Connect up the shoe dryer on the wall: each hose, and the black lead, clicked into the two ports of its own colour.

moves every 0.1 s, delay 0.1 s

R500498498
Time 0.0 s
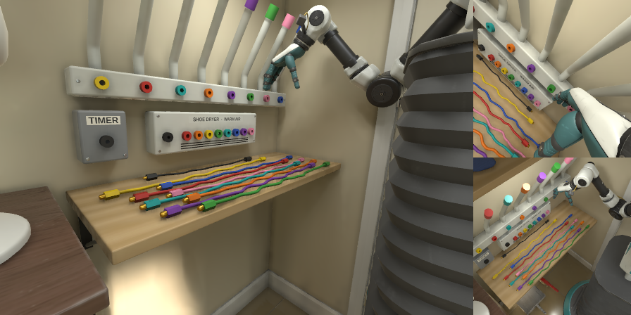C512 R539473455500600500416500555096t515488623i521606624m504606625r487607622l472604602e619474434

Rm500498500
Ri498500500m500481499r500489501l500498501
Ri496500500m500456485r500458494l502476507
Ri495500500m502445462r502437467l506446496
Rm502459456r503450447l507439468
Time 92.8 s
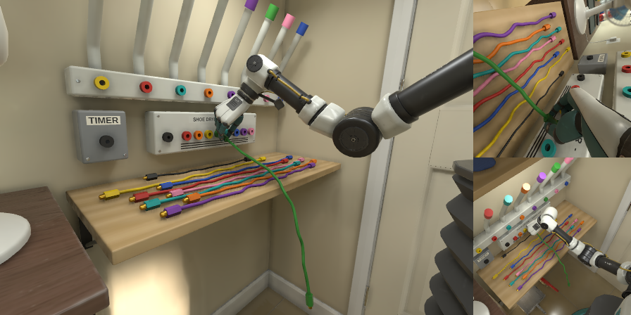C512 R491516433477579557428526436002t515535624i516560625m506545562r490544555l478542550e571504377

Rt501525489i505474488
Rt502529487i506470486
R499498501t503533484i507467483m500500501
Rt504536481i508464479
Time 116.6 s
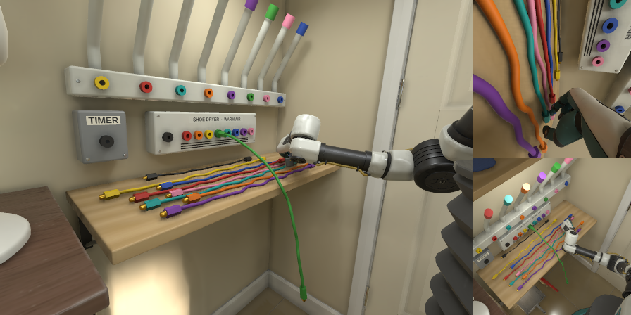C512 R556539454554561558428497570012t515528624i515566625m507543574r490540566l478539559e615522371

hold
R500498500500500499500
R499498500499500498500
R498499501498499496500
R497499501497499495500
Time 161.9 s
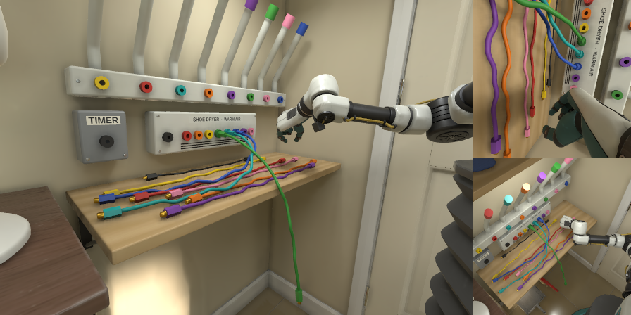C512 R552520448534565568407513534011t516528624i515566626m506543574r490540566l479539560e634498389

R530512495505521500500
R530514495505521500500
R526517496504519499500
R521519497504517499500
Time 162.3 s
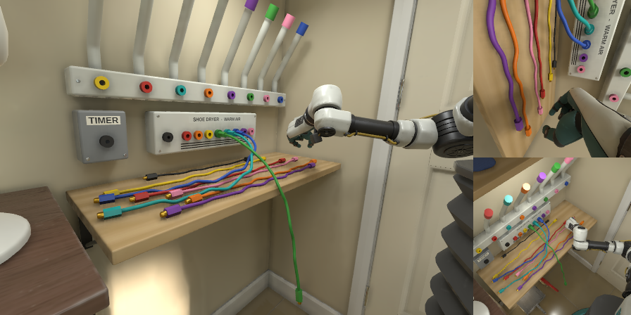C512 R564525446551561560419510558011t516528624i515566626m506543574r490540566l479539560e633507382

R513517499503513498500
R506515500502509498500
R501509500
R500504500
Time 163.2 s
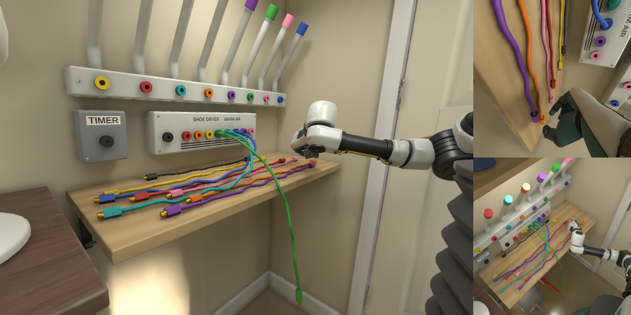C512 R567532446560559555428510569011t516528624i515566626m506543574r490540566l479539560e628516375

R504508502504501507500
R505513503505501509500
R504515503504501508500
R503514500503501505500
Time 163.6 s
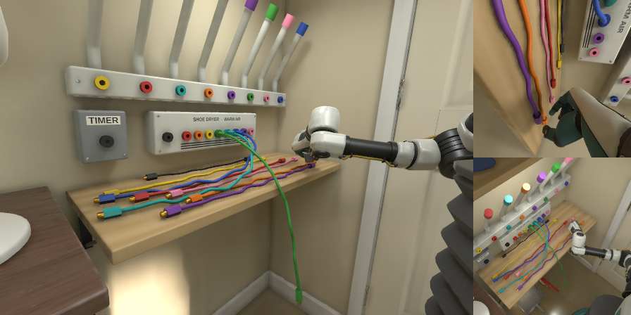C512 R568536447556561557429500570011t516528624i515566626m506543574r490540566l479539560e633515374

R503509497
R505503494
R507499493
R507498492
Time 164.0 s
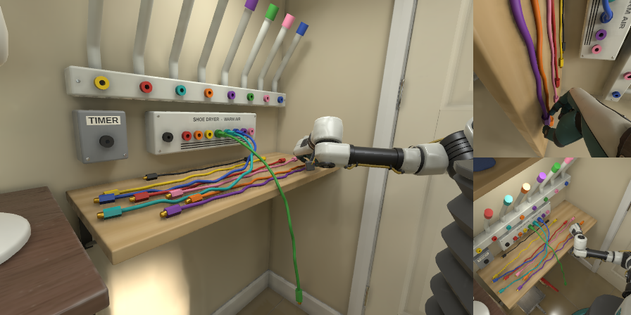C512 R570539446554561557429497571011t516528624i515566626m506543574r490540566l479539560e635515373

R505498494
R503498496
hold
hold
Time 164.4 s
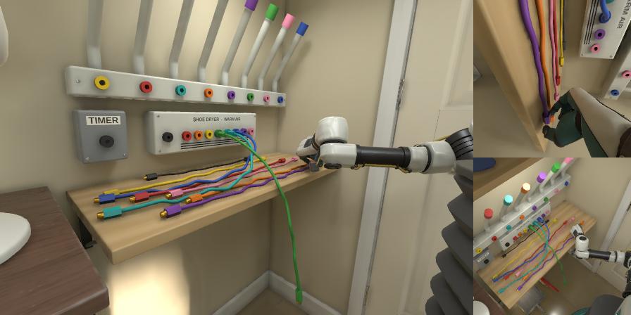C512 R572539444554561557429497571011t516528624i515566626m506543574r490540566l479539560e637514373

hold
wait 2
R499499500
hold
hold
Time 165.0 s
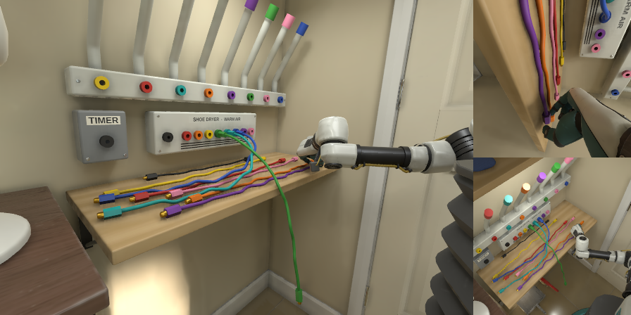C512 R571539445554561557429497571011t516528624i515566626m506543574r490540566l479539560e637514373

hold
R500498499499500499500
R499498499499501498500
R498498500498502497500
R497499501498502496500
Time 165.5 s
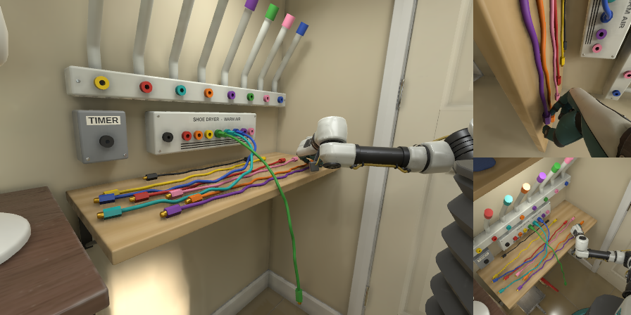C512 R571539445556561556430499571011t516528624i515566626m506543574r490540566l479539560e635516373

R498499501498502495500
R498499501498503495500
R498499501497503495500
R497499501497503496500
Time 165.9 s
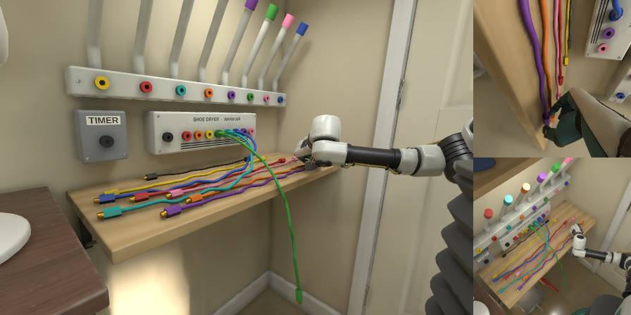C512 R570540445562559552433506574011t516528624i515566626m506543574r490540566l479539560e629518371

R498503500498502497500
R499506500499501498500
R500505499
hold
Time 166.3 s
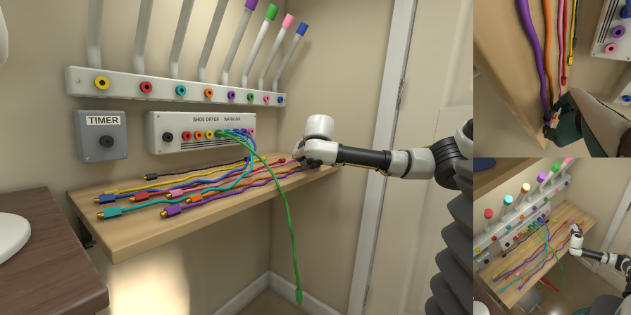C512 R570541446564558549434510575011t516528624i515566626m506543574r490540566l479539560e625520370

hold
hold
Rt500504500i501494500
hold
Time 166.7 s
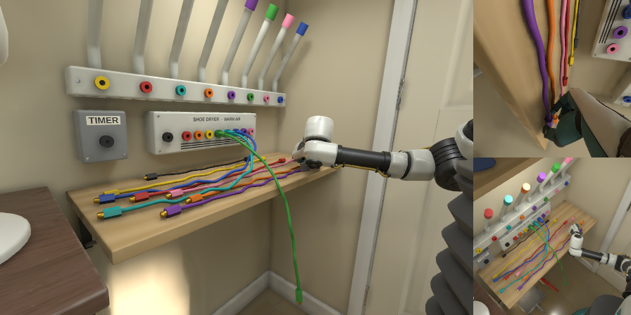C512 R570541446564558550434509575011t516528624i515566626m506543574r490540566l479539560e625520370

Ri501493500
Rt499503500i501492499
Rt500505499i502491498
Rt501517494i503480492m500501498r500500498l500501498
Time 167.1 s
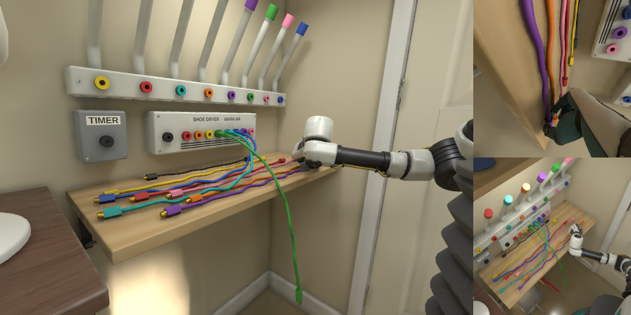C512 R570541446564558550434509574006t515531624i515562626m506543574r490540566l479539560e625520370

Rt503528489i506470486m500500497r500500497l501500497
Rt503530488i506469485m500500497l501501497
Rt503529487m500500497r500500497l501501497
Rt503530487m500500497r500500497
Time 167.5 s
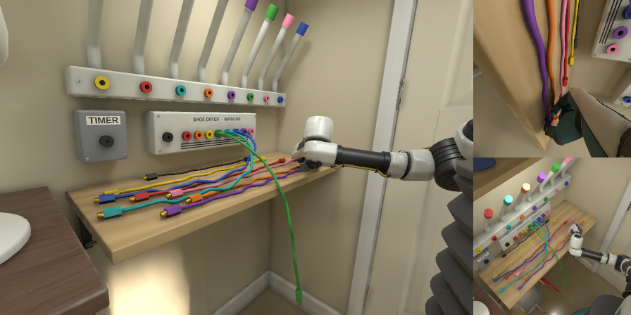C512 R570541446564558550434510574004t515532624i516559625m507543571r490540563l479539557e625520370

Rm500500497l500500498
Rm500500497r500500497l500500498
R501497499
R501492499m500500497r500501497l500501498
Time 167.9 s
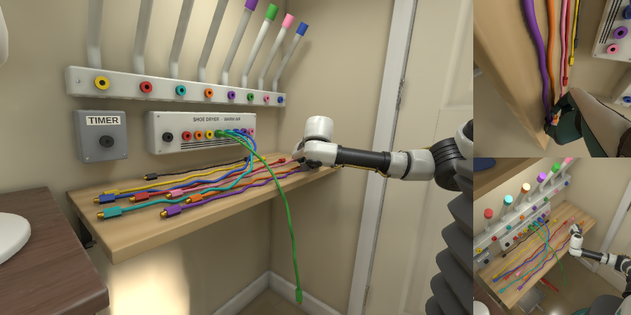C512 R570541446564558550434510574004t515533624i516559625m507544567r491540559l479540554e625520370

R500484499
R500476499t502522492i504477490m500500497r499501498l500501498
R500474499t501514496i502485495r499501498
R500477499t501513496i502486495m500501498
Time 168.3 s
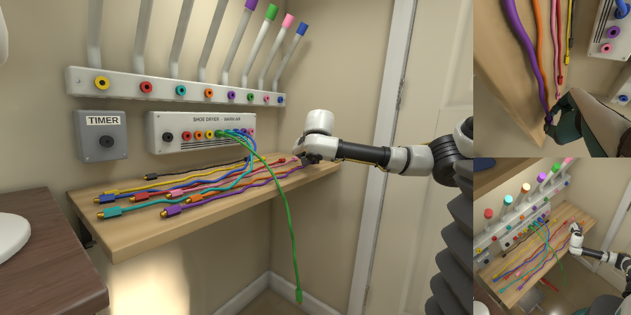C512 R570535446564558550434510574004t515532624i516559626m507544564r490541557l478541551e626518374

R500484499r500501499l500501499
Rr500502499
hold
hold
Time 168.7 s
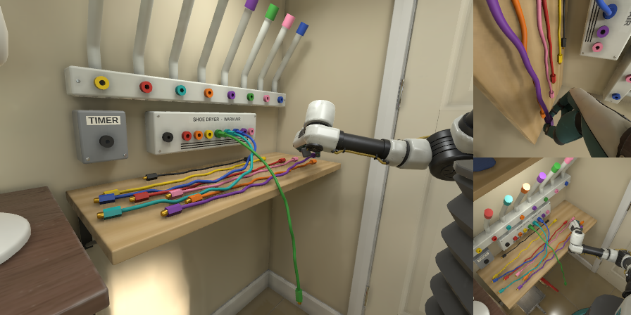C512 R570531446564558549434510574005t516532624i516559626m507545563r490543555l478542551e626516375

R496493500t501516495i503483494
R489487501t501518494i503481493
R477476501t501519493
R466469501
R458465499500498501500
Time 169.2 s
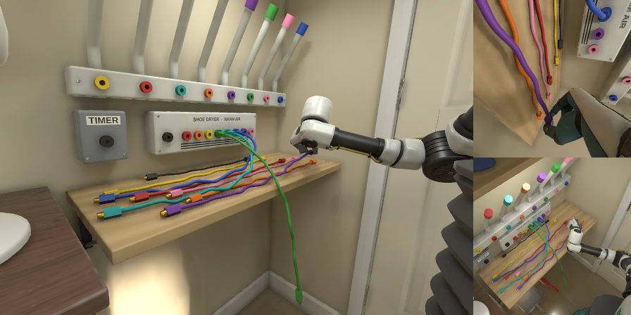C512 R563525447564559549434510575005t516532624i516559626m507545563r490543555l478542551e615519375

R456468497499494501500
R462475495499488501500
R471481495498482502500
R476486495497479502500
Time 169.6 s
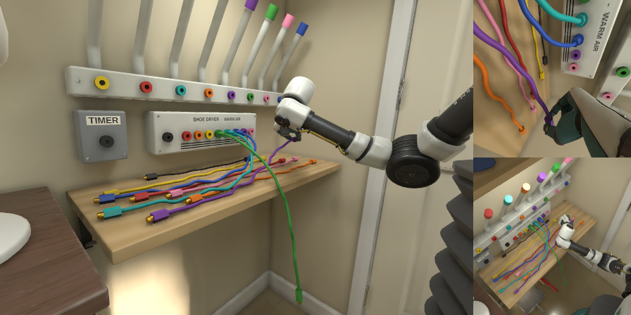C512 R548515446557560556425510565005t516532624i516559626m507545563r490543555l478542551e600520373

R478488495496478502500t501520493i504478491
R478490495495478501500t502524491i505475488
R479490495495477501500t503528489i506471486
R483491496495478502500t503532486i506468483
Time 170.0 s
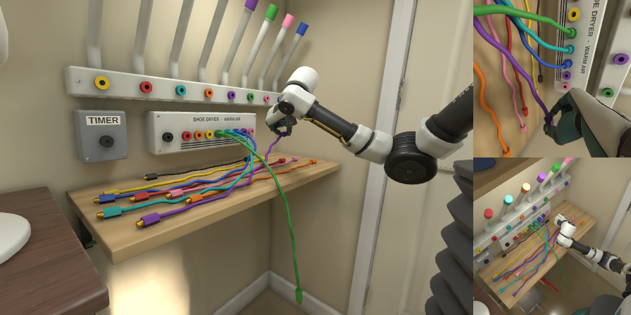C512 R539512446538564566410512541004t516532624i516558625m507545563r490543555l478542551e603517377

R485492496496478503500t504536483i508465481
R488494497496479504500t504539480i508463477
R489494498496478505500
R490494499496478506500
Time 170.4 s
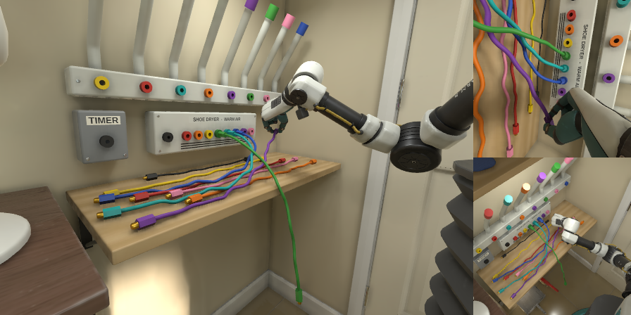C512 R533511445517569571401509514004t516533624i516558625m507545563r490543555l478542551e614509385

R491495499496478506500
R491496499496479507500
R492496499496479507500
R492496500496479507500
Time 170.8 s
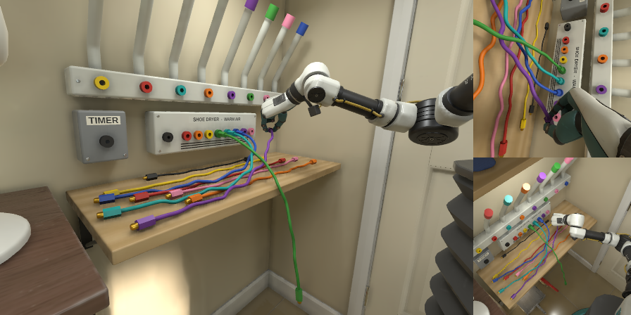C512 R529510445495572569401503490003t516533624i516558625m507545563r490543555l478542551e631489395

R492496501497480506500
R491497501497480506500
R491497503497480506500e500460508
R492496505498482506500e497494502
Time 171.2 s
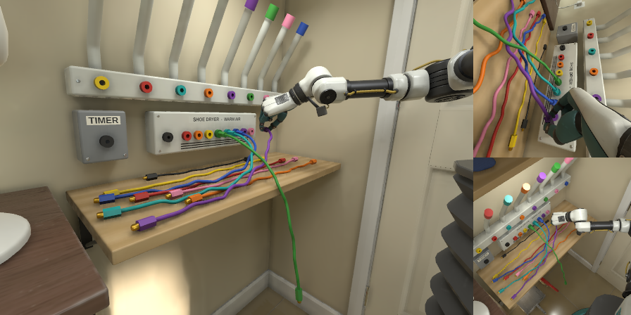C512 R524509446470573561408494461003t516533624i516558625m507545563r490543555l478542551e636465401

R493496505498484505500t504537481i508463478
R492498503498485504500t502530486i506469484m500501499
R491498501498484504500t501523491i505476489m500501498r500501499l500500499
R490499502498484504500t500518494i503481493m500501499
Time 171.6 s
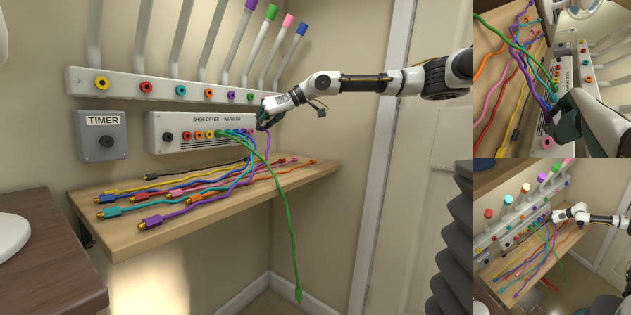C512 R521509448456572553416488447004t516533624i516558625m507545562r490543555l478542550e632475400

R490499504498485503500
R491500504499488502500m500499501r500500501l500500501
R492500504499491502500
R495499503500494501500
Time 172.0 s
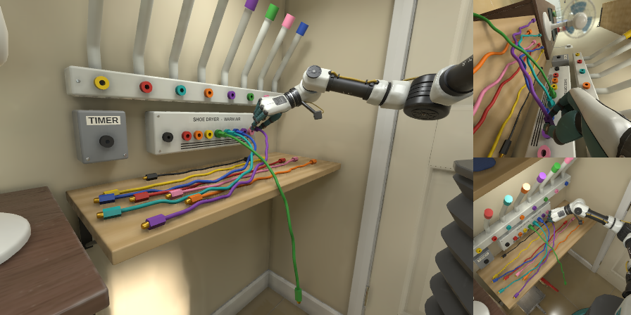C512 R517509449444571543428484433005t516532624i516559626m507545562r490544555l478542550e623485399

hold
R500498500500499500500
hold
hold
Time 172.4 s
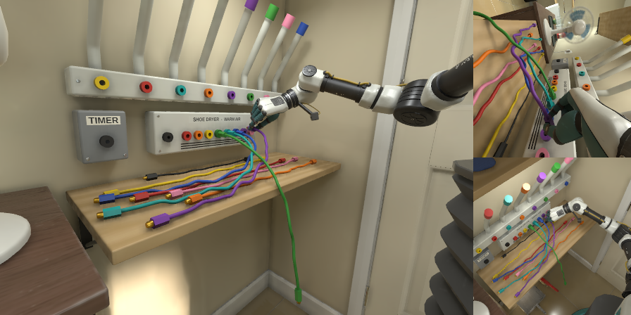C512 R516510450442571540430483430004t516532624i516559626m507545562r490544556l478542551e620486399

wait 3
R501497498
R501497497
hold
R501498498
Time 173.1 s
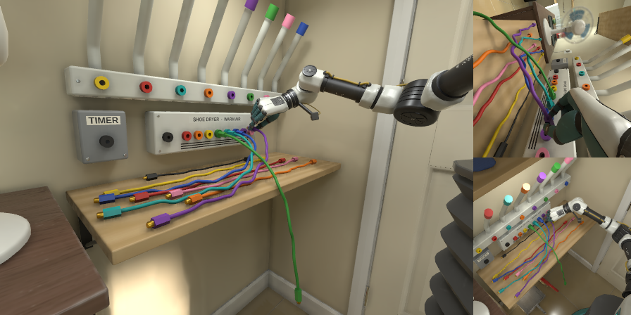C512 R516509450442571540430483430004t516532624i516559626m507545562r490544556l478542551e620486399

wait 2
R501498498500499500500
hold
Rt499518494i504480492r500499500
hold
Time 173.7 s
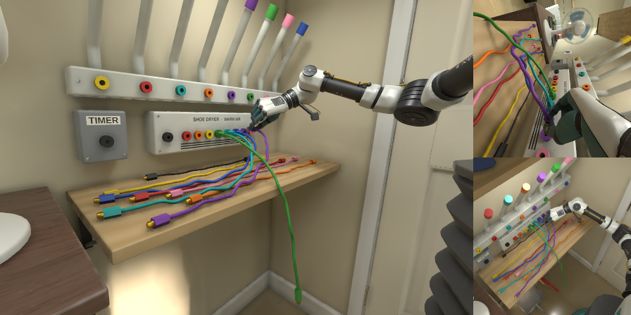C512 R516510450442571540431482430005t516532624i517559626m507545562r490543556l478542551e620486399

hold
hold
hold
hold
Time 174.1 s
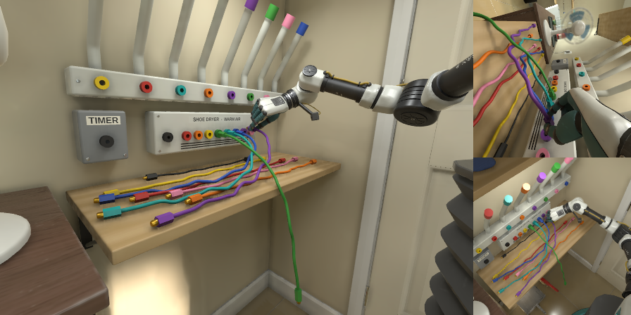C512 R516510450442571540431482430004t515532624i519559626m507545562r490543556l478542551e620486399

R500501503
R499505507499501499500
R496509511499501498500
R493509512t502518494
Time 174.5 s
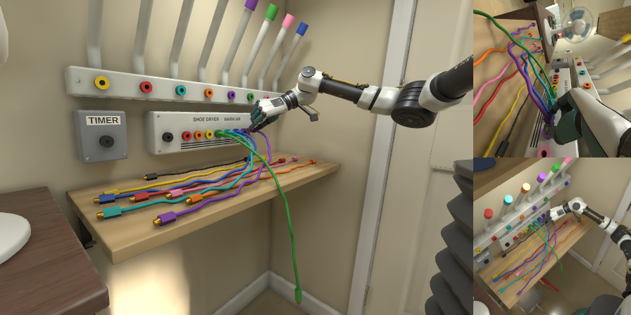C512 R516512452443572539430482431004t515532624i519559626m507545562r490543556l478542551e616488398

R492505509499500499500
R494500505
R497498502
R499497501t501522491i501477489
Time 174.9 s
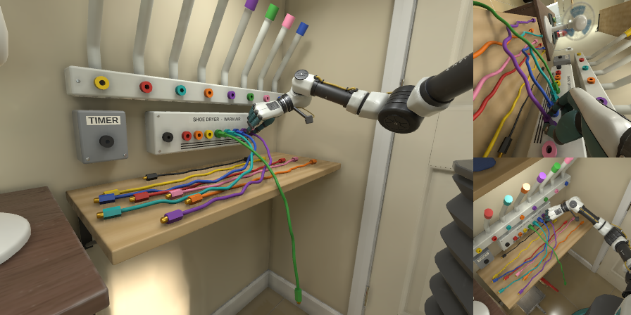C512 R513514455443573538430482431004t517532624i519559626m507545562r490543556l478542551e609491397

Rt501526490i502473487m500500501
Rt502530487i503470484
Rt503534484i504467481
Rt503537481i506464478
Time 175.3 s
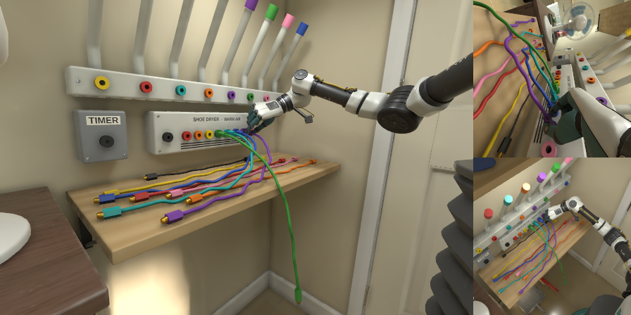C512 R513514455443573538430482431004t517532624i516558625m507545563r490543556l478542551e609491397

Rt504539480i508463478
hold
R501498502501499500500t503538480i508463477
R500497503500496499500
R500497504500495499500
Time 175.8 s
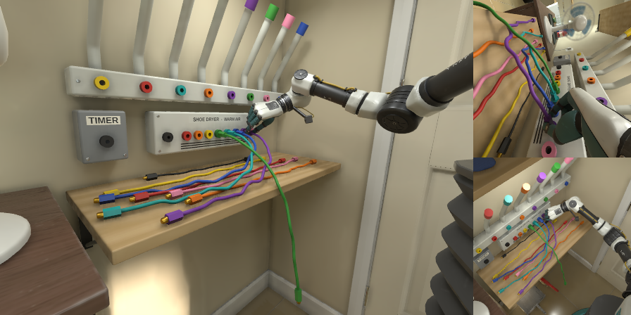C512 R513514455443573537432483429003t517533624i516558625m507545563r490543556l478542551e607491397

R498497505499496499500
hold
hold
R499498503
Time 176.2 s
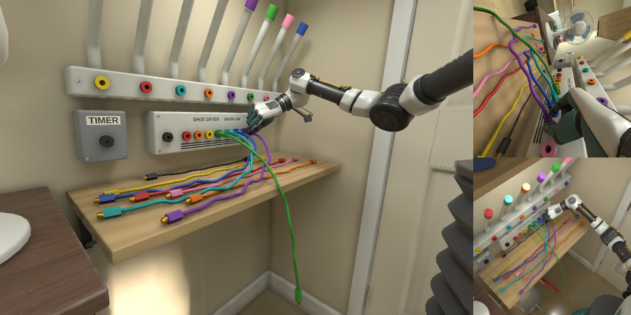C512 R513513456442574534434482427003t518534624i516559625m507545563r490543556l478542551e603490397

hold
Rt501536481
R499498503501500500500
R499498506502495501500t501534483i508463479
R498498508502491501500
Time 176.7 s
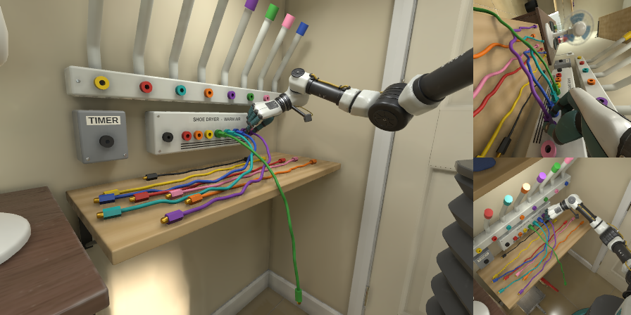C512 R513514456441574532438483424003t518534623i516559625m507545563r490543556l478542551e602489398

R497497509502491502500t500533484i507464480
R495497508501494501500t502533483i507465480
R495498507501497501500
hold
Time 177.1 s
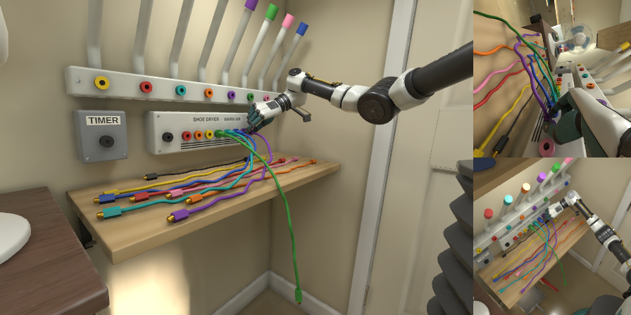C512 R513513457437573527444482419003t519534623i517559625m507545563r490543556l478542551e593485398

R496499504t500532485i506465481
hold
hold
R500499502t499517494i503481493
R502499500t500500499i500499500
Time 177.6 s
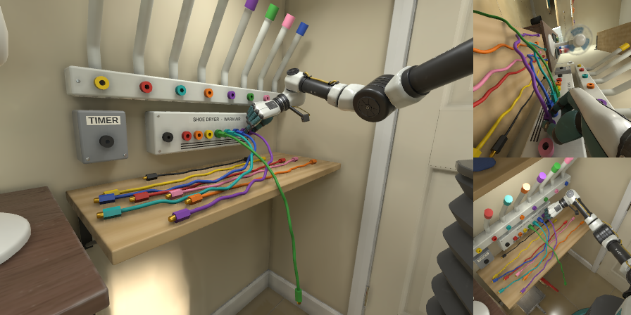C512 R512513457437573526445482418002t521535623i517560626m507545563r490543556l478542551e592484398

R503500498t500498500i499502500
R504499497t500496500i499503499
R507495494t500496500i500503499
R511489492501502500500
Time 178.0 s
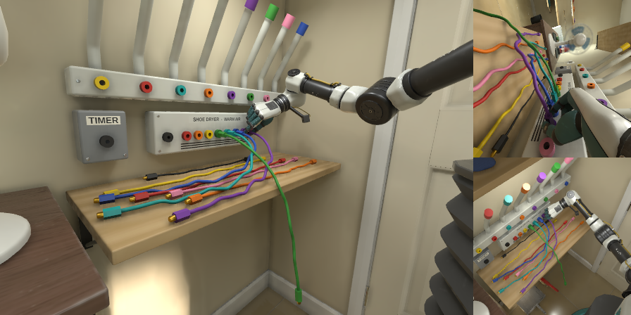C512 R513514457437573527444482419008t521532623i516565625m507545563r490543556l478542551e596486398

R518484489502506499500
R523481488502511498500
R526483491502515498500t498499500i499500500m500499503r500499502l500499501
R525488497502518497500t497498501m500499506r500497503l501498505
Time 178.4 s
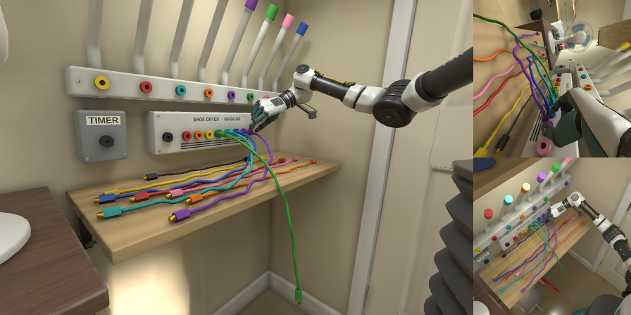C512 R521508454443574536434486426010t520530623i516566625m507545564r490543556l477542551e617484400

R522496504503520497500t496498501r500498506l501499503
R518500509503520497500t497499501m499501504r500499504l501498505
R515503513504520497500t498500501m499501504l500500503
R514504514504520496500r500500502l500500502
